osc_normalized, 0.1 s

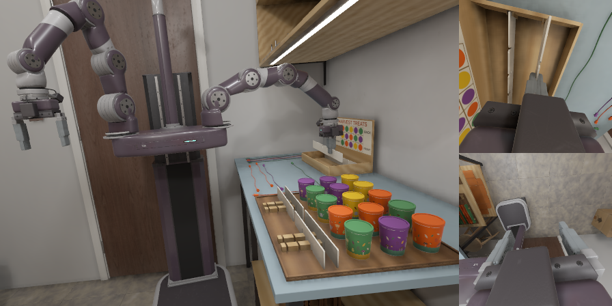R 274 -339 282, 0 0 -100, 0 -100 0, 94. L 12 730 92, 3 1 -100, -11 -99 -1, 2. Base. Camera 1031 80 347, -97 15 -20, 17 98 -8

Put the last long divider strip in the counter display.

[0.000, 0.000, 0.000, 0.000, 0.000, 0.000, -1.00, 0.002, -0.001, -0.019, 0.000, 0.000, 0.000, 1.00, 0.000, 0.000, 0.000]
